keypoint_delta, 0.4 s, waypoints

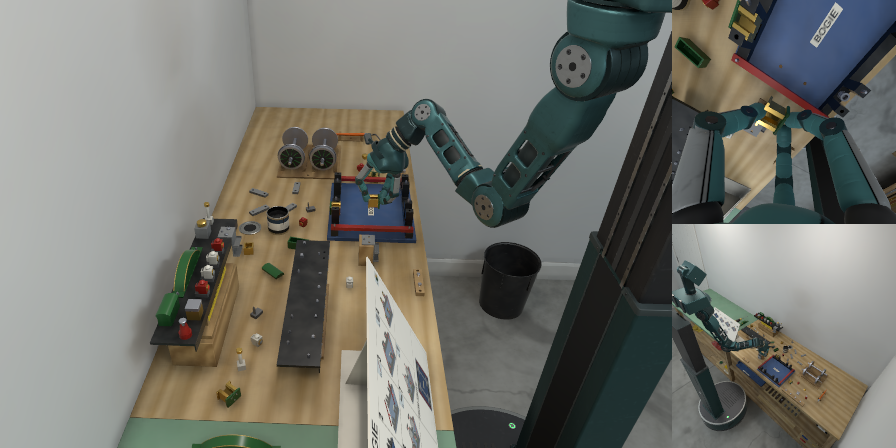R 118 717 1123, -11 99 3, 99 11 2, 18, tips 0 -33 153, 8 5 150, -8 5 149. Base. Camera 854, 1 58 82, 100 -1 0

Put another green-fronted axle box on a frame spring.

R589505561516502498488498498t500509497i494497497m504498498 B500500501
